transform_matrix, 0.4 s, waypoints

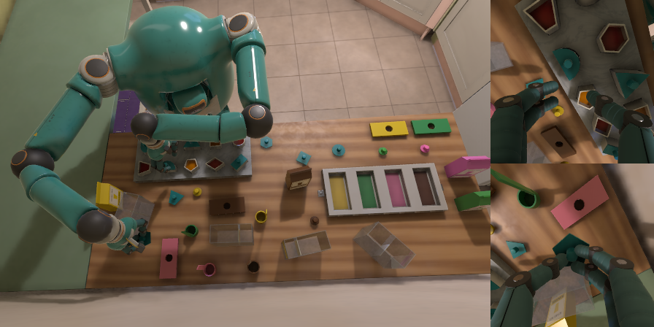R 543 -258 1002, 1 1 -100, 68 -73 0, 5, tips 0 -14 145, 12 11 147, -12 5 145. L 308 -125 975, 1 -4 -100, -71 71 -3, 37, tips 0 28 145, 12 -26 147, -12 -26 146. Base. Camera 732 74 1841, -36 5 -93, 29 96 -6
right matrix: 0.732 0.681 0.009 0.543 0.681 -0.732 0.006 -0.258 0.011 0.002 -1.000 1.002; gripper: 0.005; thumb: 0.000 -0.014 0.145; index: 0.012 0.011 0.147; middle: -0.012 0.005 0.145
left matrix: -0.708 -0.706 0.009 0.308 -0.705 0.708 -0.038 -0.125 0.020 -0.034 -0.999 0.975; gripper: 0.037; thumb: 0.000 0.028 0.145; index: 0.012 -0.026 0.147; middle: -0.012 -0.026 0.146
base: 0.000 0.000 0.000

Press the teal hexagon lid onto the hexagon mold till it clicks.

right matrix: 0.752 0.659 0.004 0.486 0.659 -0.752 0.011 -0.194 0.010 -0.006 -1.000 1.011; gripper: 0.000; thumb: 0.000 -0.010 0.144; index: 0.012 0.006 0.145
left matrix: -0.702 -0.712 0.011 0.358 -0.712 0.702 -0.033 -0.021 0.016 -0.031 -0.999 0.999; index: 0.012 -0.027 0.147
